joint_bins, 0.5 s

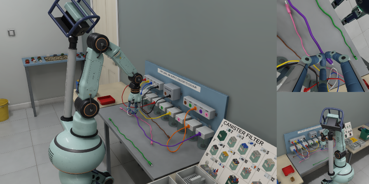R joints -3 -1 133 1 39 -108, 300 25 145, -1 3 -100, -34 94 3, 0, tips 0 -2 146, 10 9 146, -6 4 142. Torso joints 215. Base. Camera -397 -1257 871, 46 81 -37, 87 -49 0

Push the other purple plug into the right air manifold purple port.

174 123 91 143 170 144 101 128 128 128 128 128 128 128 128 128 128 128 128 128
